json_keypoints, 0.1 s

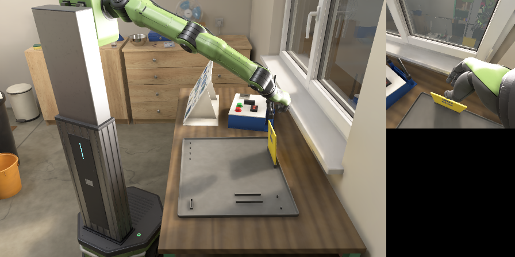R 177 -786 253, 37 25 -89, 49 -87 -4, 20, tips 15 29 124, 24 64 125, 6 64 125, -10 40 66. Base. Camera -999 -1030 825, 77 41 -49, 46 -89 -2
{"arm": {"points": [132.7, -816.3, 360.5, 167.6, -769.1, 254.0, 187.3, -803.7, 252.6], "thumb": [14.7, 29.4, 124.0], "index": [23.7, 64.4, 125.1], "middle": [6.2, 64.2, 125.1], "ring": [-9.9, 40.3, 65.8]}, "base": [0.0, 0.0, 0.000]}

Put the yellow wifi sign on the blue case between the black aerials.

{"arm": {"points": [132.7, -817.1, 334.7, 167.5, -769.3, 228.3, 187.5, -804.2, 226.8], "thumb": [14.8, 29.2, 124.1], "index": [23.8, 64.5, 125.2], "middle": [6.1, 64.1, 125.2], "ring": [-9.9, 40.4, 65.4]}}
